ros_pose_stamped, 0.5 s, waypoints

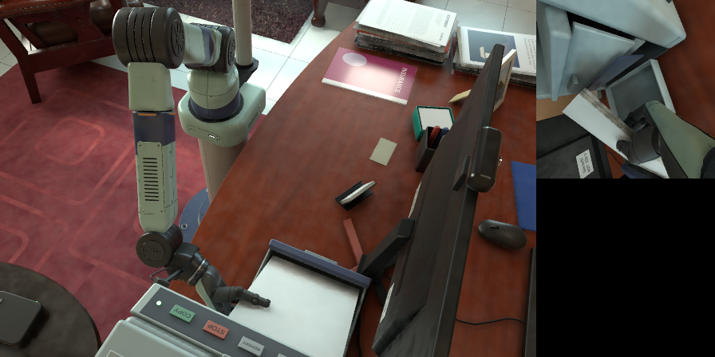R 546 395 858, -29 95 8, 54 24 -80, 5, tips 15 35 124, 23 56 125, 5 55 125, -13 54 121, -27 51 109. Camera 795 507 1654, -54 -23 -81, -41 91 1
pose: {position: {x: 0.5456, y: 0.3953, z: 0.8581}, orientation: {x: -0.605, y: -0.304, z: -0.121, w: 0.726}}
gripper: {position: 0.0053}
thumb: {thumb_x: 0.0154, thumb_y: 0.0352, thumb_z: 0.1240}
index: {index_x: 0.0230, index_y: 0.0556, index_z: 0.1253}
middle: {middle_x: 0.0046, middle_y: 0.0554, middle_z: 0.1250}
ring: {ring_x: -0.0131, ring_y: 0.0541, ring_z: 0.1212}
little: {little_x: -0.0272, little_y: 0.0513, little_z: 0.1086}

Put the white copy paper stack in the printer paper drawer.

pose: {position: {x: 0.5388, y: 0.3960, z: 0.8507}, orientation: {x: -0.609, y: -0.288, z: -0.110, w: 0.731}}
gripper: {position: 0.0000}
thumb: {thumb_x: 0.0159, thumb_y: 0.0734, thumb_z: 0.1034}
index: {index_x: 0.0189, index_y: 0.0336, index_z: 0.1143}
middle: {middle_x: 0.0050, middle_y: 0.0423, middle_z: 0.1181}
ring: {ring_x: -0.0123, ring_y: 0.0494, ring_z: 0.1194}
little: {little_x: -0.0264, little_y: 0.0509, little_z: 0.1086}
